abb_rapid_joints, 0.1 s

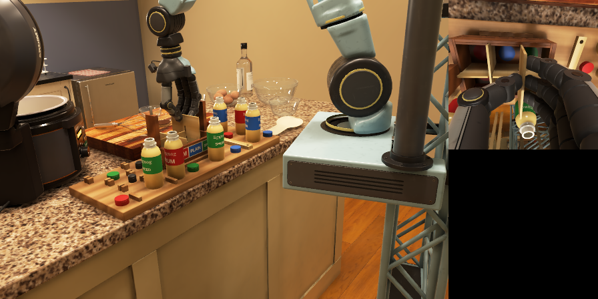R joints -13 17 -18 121 0 43 102, 576 -50 155, -2 -9 -100, -27 -96 9, 0, tips 0 -11 175, 30 10 178, 0 9 177, -30 8 178. Torso joints 551. Camera -44 982 470, 40 -85 -34, -91 -41 -5
MoveAbsJ [-13.0,17.0,-18.0,121.4,-0.2,43.3,101.8], vmax, fine, tool0;
g_MoveTo 0.0;
Set_thumb [0.0,-11.5,175.2];
Set_index [30.3,9.5,178.3];
Set_middle [0.0,9.2,176.8];
Set_ring [-30.3,8.3,178.0];
Set_torso [550.6];

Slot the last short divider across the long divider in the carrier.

MoveAbsJ [-12.6,19.2,-17.6,123.0,0.4,38.9,101.1], vmax, fine, tool0;
Set_thumb [0.0,19.3,157.1];
Set_index [30.3,-9.3,169.4];
Set_middle [0.0,-4.9,170.2];
Set_ring [-30.3,-11.4,168.6];
